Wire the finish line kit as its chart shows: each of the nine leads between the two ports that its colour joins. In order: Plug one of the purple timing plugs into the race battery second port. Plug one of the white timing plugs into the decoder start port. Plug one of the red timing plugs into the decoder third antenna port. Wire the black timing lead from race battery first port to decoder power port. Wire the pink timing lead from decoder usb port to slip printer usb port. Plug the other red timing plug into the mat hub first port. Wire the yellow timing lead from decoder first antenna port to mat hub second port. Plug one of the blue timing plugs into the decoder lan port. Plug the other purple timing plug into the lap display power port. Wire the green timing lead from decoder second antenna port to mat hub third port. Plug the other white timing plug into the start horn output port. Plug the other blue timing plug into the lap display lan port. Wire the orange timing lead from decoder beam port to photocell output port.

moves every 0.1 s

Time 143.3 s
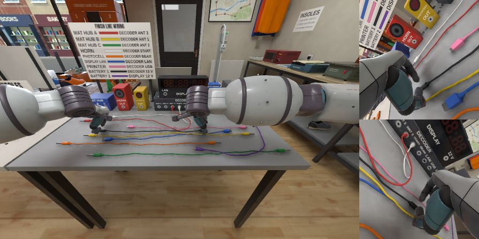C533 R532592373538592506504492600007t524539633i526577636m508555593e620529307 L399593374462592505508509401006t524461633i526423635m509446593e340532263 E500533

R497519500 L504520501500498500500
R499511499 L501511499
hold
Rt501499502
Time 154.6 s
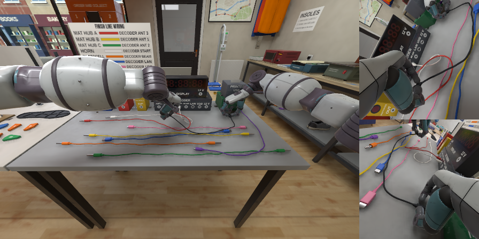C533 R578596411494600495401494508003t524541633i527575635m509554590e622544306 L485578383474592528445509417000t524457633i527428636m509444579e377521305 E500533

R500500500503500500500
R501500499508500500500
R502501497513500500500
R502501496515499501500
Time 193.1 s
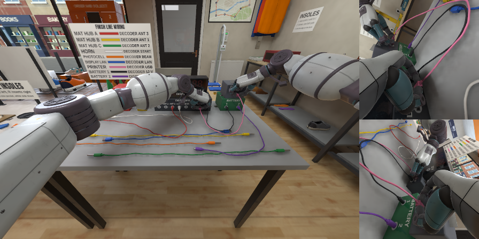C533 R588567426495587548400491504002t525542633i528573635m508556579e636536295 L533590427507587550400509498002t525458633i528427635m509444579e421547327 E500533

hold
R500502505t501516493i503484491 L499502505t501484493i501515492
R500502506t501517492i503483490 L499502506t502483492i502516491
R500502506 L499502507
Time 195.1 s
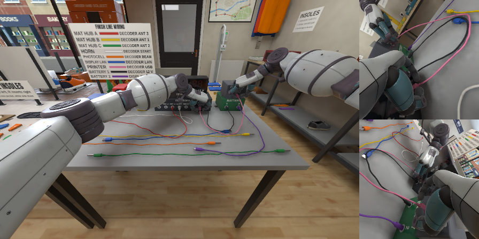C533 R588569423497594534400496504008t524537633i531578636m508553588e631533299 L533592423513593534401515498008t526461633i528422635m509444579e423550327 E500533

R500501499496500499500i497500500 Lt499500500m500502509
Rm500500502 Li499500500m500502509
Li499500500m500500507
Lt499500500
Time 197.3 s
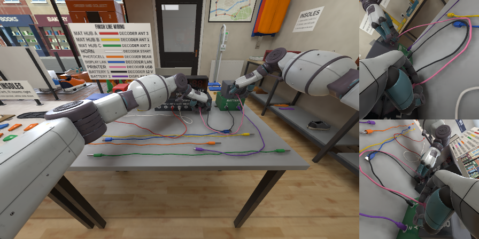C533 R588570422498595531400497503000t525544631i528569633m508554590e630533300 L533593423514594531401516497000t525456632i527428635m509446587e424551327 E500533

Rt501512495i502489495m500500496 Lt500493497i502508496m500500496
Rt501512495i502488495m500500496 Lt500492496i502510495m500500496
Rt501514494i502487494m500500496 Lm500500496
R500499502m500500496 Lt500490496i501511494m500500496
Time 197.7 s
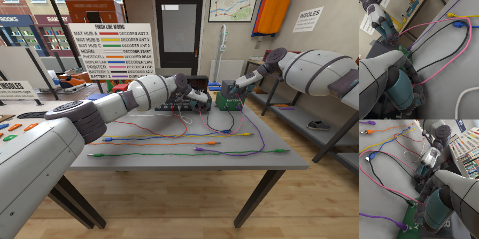C533 R588570422498595531400497504000t526546631i529567633m508554585e631534300 L533593423514594531401516497000t525455632i527429635m509446582e424551327 E500533

R499498503t501515494i501487493m500500496 L500500502t500488495i502513493m500499497
R498497503t500515493m500500496 L500499503t501486494i503514492
R498497504m500501497 L500498504t501485493i503516491m500498499
R499499506i502486492 L499499505t501484492i503517490
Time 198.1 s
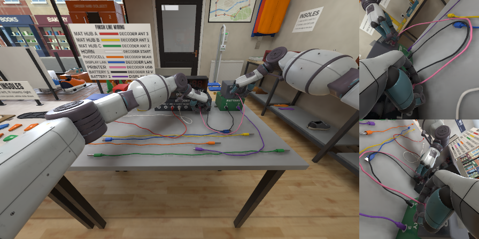C533 R588569422498595531400496504000t526547631i529567634m508555580e630533301 L534593423514594531401516497000t527454632i529429636m509445579e425551327 E500533

Rt501515493i502486492m500501499 L500501506t500484492i501517490
R500501508i503487493 L501501506
R500502509 L501502506
R500502509 L500502508
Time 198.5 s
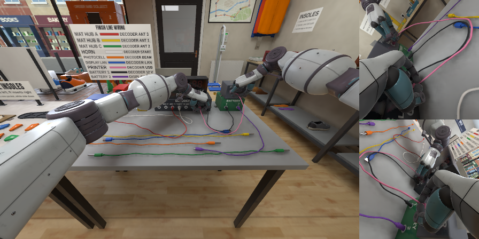C533 R588569423498595531400497503000t526547631i528566633m508555579e629533302 L534592424514594531401516497000t526453631i529432634m509444579e426551328 E500533

R500502510 L500502509
R500503511 L500502510
R500503512 L500502511
hold
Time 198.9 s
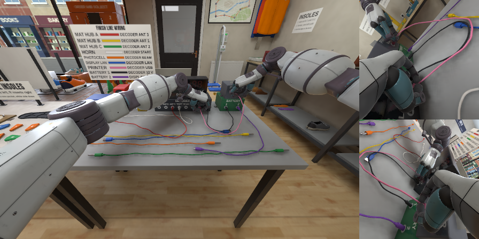C533 R588569424498595532400497503000t526547631i528566633m508555579e629534303 L534592425514594531401515498000t527453631i529433634m509444579e426551328 E500533

hold
R501503513
hold
R500503510e495495504 L499503509
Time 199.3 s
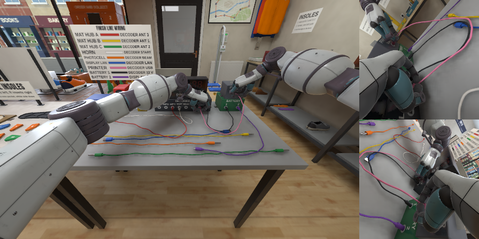C533 R588568424498595532400497503000t526548631i528565633m508555579e629534303 L534592425514594531401515498000t527453631i529433634m509444579e427551329 E500533

R500504508 L499503507
R500503507 L499502506
hold
hold
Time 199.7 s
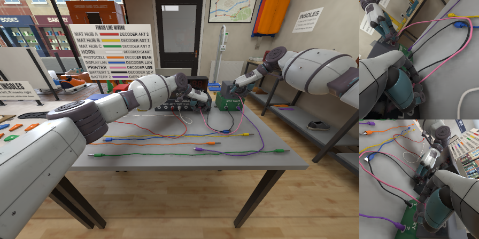C533 R588569423498595532400497503000t526548631i528566633m508555579e630533301 L534592424514594531401515498000t526453631i529432634m509444579e425551328 E500533

R500503506 L499502505
R500503504t500510496i502492496m500500502 L499502503t500490496i501510495m500501503
R500502504t499501500i500502500m500500505 L500501502t498499500i499500499m500502509
R500500503t498495502i498508502m500497511 L500500502t498505502i498494501m500499509
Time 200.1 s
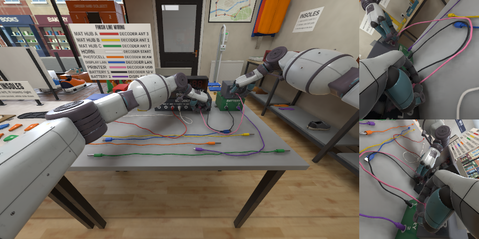C533 R588569422498595532400496503000t526547631i528568634m508555583e630533300 L534592423514594531401515497000t526454632i528431634m509446585e425551327 E500533

R500496503t498494502i498509501m500498510 L500496501t498506502i498493501m500501510
R500491502t498496502i498506501m500500508 L499490501500500500500t498503502i499495501m500500507e498490501
R499483501502502500500t498494502i498506501m500501503 L500483501502499501500t498505501i498493501
R499478499505503500500t498495501i499504501m500501502 L500478500505497502500t499504500i498492501
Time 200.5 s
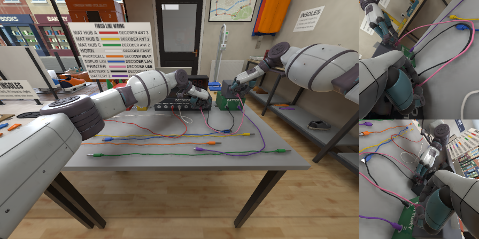C533 R588563422498594533400497505006t524540634i526577636m508554592e631531299 L534587423513594533401515497005t524459634i526424635m509445593e424547326 E500533

R500476497508504501500t500497500i500502500e516492485 L500476499508495504500t500503500
R500477496511505501500t500500499i500500499e522495479 L501477496511493505500i500499500
R502478495513506501500t501501499e526498474 L501477495513493506500i500503500
R501481493513506501500i500499500e525498474 L500480493512493506500
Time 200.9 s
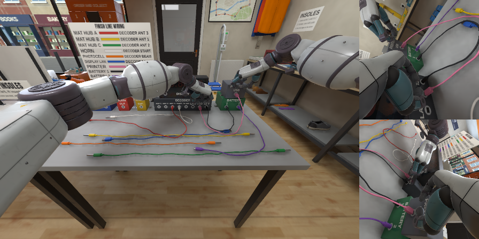C533 R588553421501588548401494512007t524538633i526578635m508554593e639528292 L533577422502588548401508489008t524462634i526421636m509445593e419536326 E500533

R500487495509504501500e517499481 L500487495508496504500
hold
hold
hold
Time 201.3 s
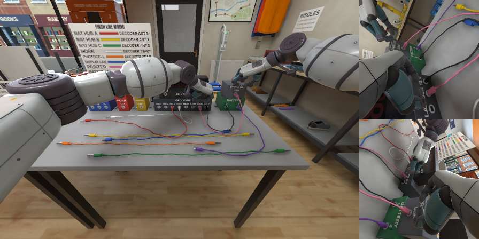C533 R588552421502585553401493514007t524539633i526577635m508554593e643528287 L533575421499585552401506487007t524461634i526422636m509445593e417532325 E500533

hold
hold
L500498499
R501499499 L501498499
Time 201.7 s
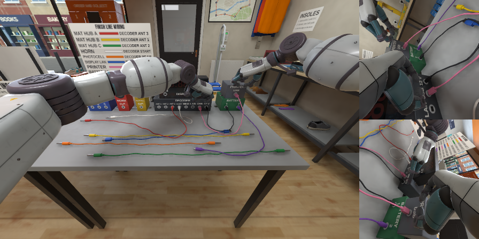C533 R588551421501585553401493514007t524539633i526577635m508554593e643528287 L533575421499585552401506487007t524461634i526422636m509445593e417532325 E500533

L501499499
hold
hold
R500501500499500500500 L500501500499500499500
R500506500495497500500 L499506501495503497500
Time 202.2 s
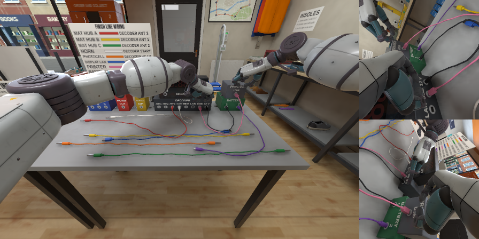C533 R589551420501585552401493514007t524539633i526577635m508554593e643528287 L533575421499585552401507487007t524461634i526422636m509445593e417532325 E500533

R500513501490495499500 L499513502490505495500
R499519502487494499500 L499519503488507494500
R499522503486494499500 L499522503488507494500
R500524501489495499500 L499524502490505495500e509524502
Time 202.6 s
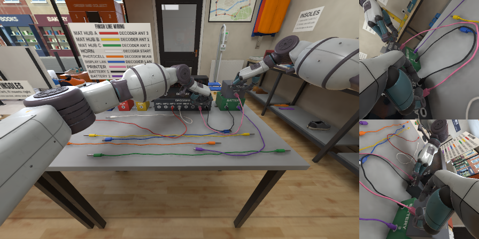C533 R589559420498593538400495507007t524539633i526577635m508554593e636529295 L533582421510592538401513494007t524461634i526422636m509445593e420542326 E500533

R500525500492497499500 L500525501493504496500e508519501
R500522499 L500522500496502498500e505515500
R500516500 L500517499
R500510500 L500510499
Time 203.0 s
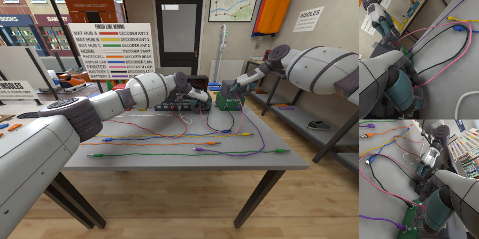C533 R589568420498595531400496504007t524539633i526577635m508554593e632532298 L533592421514594531401516497007t524461634i526422636m509445593e422549326 E500533

R500503500
L500500500
hold
hold
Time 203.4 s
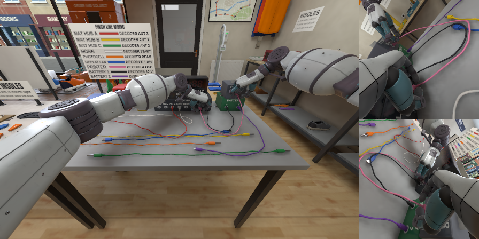C533 R589569420498595531400497504007t524539633i526577635m508554593e633533298 L533592421514594531401516497007t524461634i526422636m509445593e422549326 E500533

hold
R500501501 L500501501
R499501501 L500502501
R499501501 L500501501
hold
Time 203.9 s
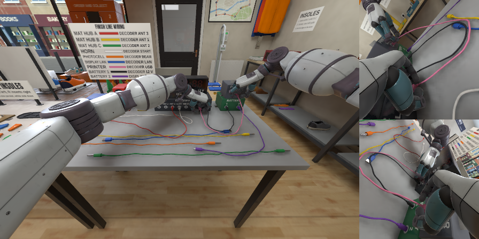C533 R588569420498595531400497505007t524539633i526577635m508554593e632533298 L533593421514594531401516497007t524461634i526422636m509445593e422550326 E500533

hold
L500500500
Rt500502500i500497500 Lt500497500i500504500
R501501500500499500500t500504500i501495500 L500500500500500501500t501496500i501505500
Ri501495500 Lt500496500i501506500
Rt500504500i501495500 Lt500496500i501506500
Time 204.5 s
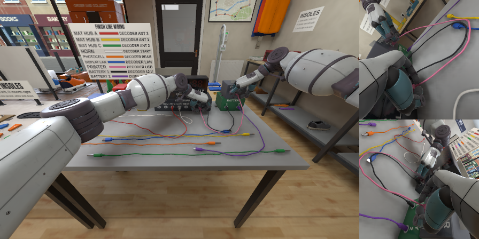C533 R589569420498595531400497504002t524542633i527573635m508554593e632533298 L533593421514594531401515497002t524458634i527427636m509445593e423549326 E500533

Rt500503500i500495500 L500500501t500496500i501506500
Rt500503500i500495500 Lt500496499i500506499
R499499501t500503500i500495500 L500500501t500496499
R499499502t500504500 L500500502t500498498i500503498m500500499
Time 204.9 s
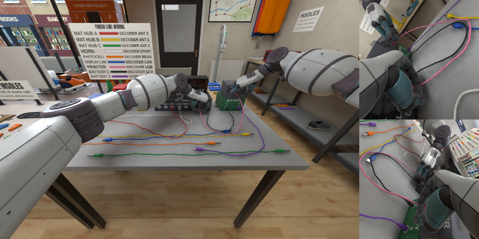C533 R588569420498595531400497504000t524545633i527568636m508554593e632533299 L533593422514594531401515497000t524455634i527433636m509445593e423549326 E500533

R499499504t500499500i500499500 L500500504t501491495i502509495m500500496
R499500505t500504498i501496497m500500499 L500500505t502484492i503515491
R499500506i501495497m500500497 L499500506t502482491i503517490m500500496
R500501506t500505498m500500496 L499501507i503516490m500500496
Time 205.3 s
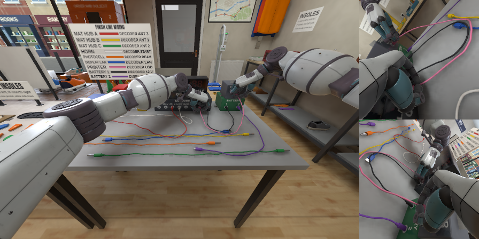C533 R588569422498595531400497504000t525545633i528567636m509554592e630533300 L534592423514594531401515497000t525453633i529434635m509445589e424550327 E500533

R500501507t499506498i501494497m500500496 L499501508m500500496
R500502509 L499501509m500500496
R500502510t499507497i501493496m500500498 L498501510m500500496
R500502510499500500500 L499502510
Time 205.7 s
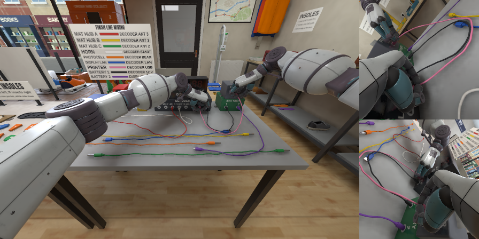C533 R588569423498595531400496503000t526545633i528567636m509554588e629533302 L534592424514594531401515497000t525453633i528434635m509445584e426550328 E500533

R500501509 L498501510m500500496
R501502509t500508497i502491496m500500498
R501503509
R501503509t499509496i501490495m500500498 L498502510m500499498
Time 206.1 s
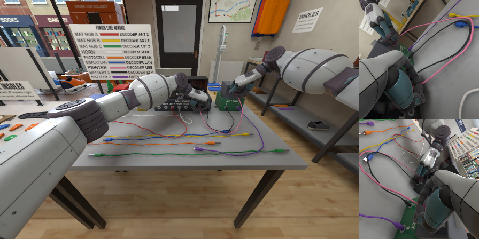C533 R588568424498595531400497503000t527546633i528567636m509554586e628533303 L534592425514594531401515497000t526453633i528434635m509445580e426550328 E500533

R501503508 L498502509
R501503505t499510495i502490494m500500499e500496500 L498502506
R501503504 L498503504
Rt499511495i502489494m500500499 L498503504500500500500
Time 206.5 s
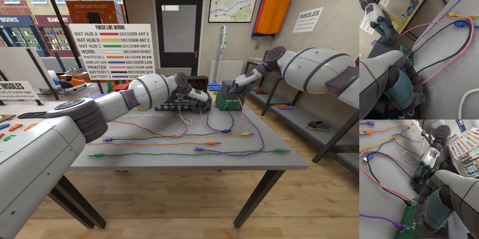C533 R588569423498595531400497503000t527546633i529567636m509554584e629532302 L534592424514594531401515497000t525453633i528434635m509444579e425550327 E500533

Rt499512494i501488493m500500498 L498502505
hold
hold
Rt500513494i503487492
R501501504t500512494i503488493 L498502504t501484492i503515491m500500501
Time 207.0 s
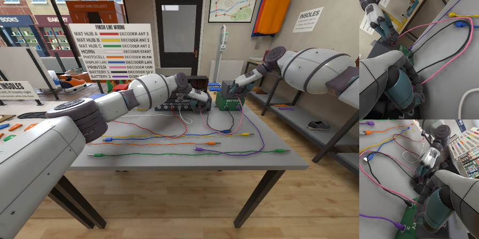C533 R588569423498595531400497503000t526546633i527567636m509554583e629532302 L534592424514594531401515497000t525453633i528434635m509444579e426550328 E500533

R501501502t499506497i501495496m500500503 L498502502t500492495i501506495m500501506
R500501500t498498500i498504499m500500508 L498502501t499501499i499495499m500502510
R499501499t497495500i495509500 L498501501t499505500i499491500m500500508
R499498499i498509500m500500507 L499498500t499506501i499491501m500500504
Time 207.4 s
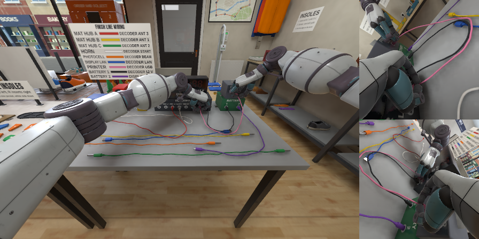C533 R588569423498595531400497504000t526545633i528570635m509554589e629532301 L533592423514594531401515497000t525455632i527429634m509446587e425550327 E500533

R500493499t498495501i498506501 L500493499m500500503
R500487499501501500500i499502500 L500487498501500500500t500503501i500498500m500501505e496489500
R500481499503502500500t498495500i499502500 L500481499503498501500t500503501i500498500
R500478499506503500500 L500478499506496503500t500502500
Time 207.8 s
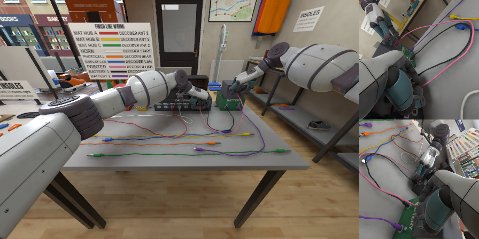C533 R588564422498595533400497505005t524539633i526576635m509554593e631530299 L533587423513594533401515496005t524460633i527423635m509446592e423546327 E500533

R500477498510504501500t500499500 L501477497509495505500
R501478496512505501500e524496477 L501477495512494506500
R501478493514506501500t501502500e528497471 L500477494513493506500
R500481493512505501500e523499475 L500482494511494505500
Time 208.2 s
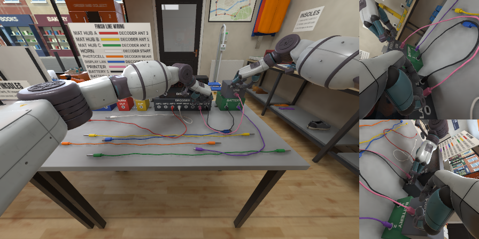C533 R588554421501588547401495512007t524538633i526578635m509554593e639528291 L533577422502588548401508489007t524461633i527422635m509446593e418534325 E500533

R500491496506503501500e512500487 L500491496506497502500e494483497
R500499500502501501500
L499501502500500500500
L500502501
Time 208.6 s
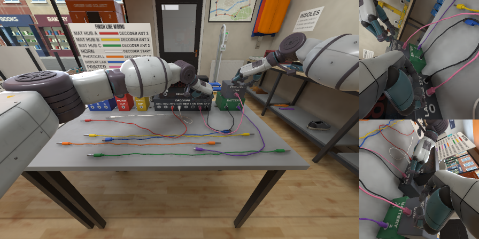C533 R588552421502585552401493514006t524539633i526578635m509554593e643528287 L533575421499585553401507487007t524461633i527422635m509446593e417530325 E500533

hold
hold
R501498499 L501499499
L501499499
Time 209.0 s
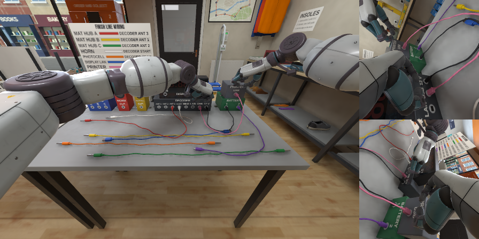C533 R588551421501585553401493514006t524539633i526578635m509554593e643528287 L533575421499585553401507487007t524461633i527422635m509446593e417530325 E500533

hold
hold
hold
R501500499
R503500499 L502500500 B501502500
